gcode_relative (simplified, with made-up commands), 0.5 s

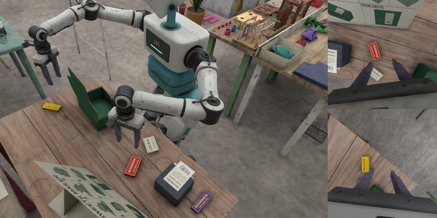R 609 -277 931, -1 0 -100, -79 -61 0, 62. L 484 295 931, 0 0 -100, 55 -84 0, 72. Base. Camera 734 824 1722, -44 -55 -71, -81 58 6

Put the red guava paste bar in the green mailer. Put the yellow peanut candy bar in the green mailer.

T1 G91 G1 X0.3 Y0.9 Z0.0 A-0.1 B-0.2 C-0.2 S61.7
M100 (base) 15.1 0.0 2.2
